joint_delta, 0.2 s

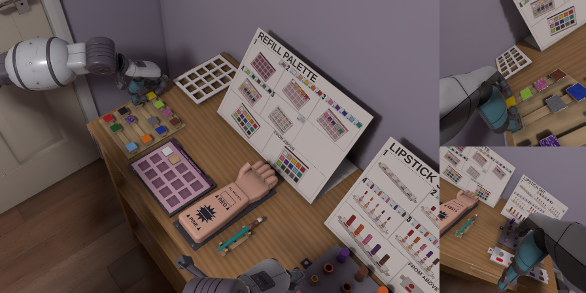R joints 90 63 -27 132 -115 101 -130, 626 -299 181, 0 0 -100, 100 0 0, 119, tips 21 -14 152, 30 130 154, 6 130 155. L joints 86 72 -46 108 59 -68 38, 759 448 16, -1 -1 -100, -100 -8 1, 17, tips 24 -33 133, 26 -85 135, 9 -54 93. Torso joints 268. Camera 402 -493 1083, 33 49 -81, 83 -55 0

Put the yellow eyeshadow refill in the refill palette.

L499501500501500501500501t500500499i499500500m500500500
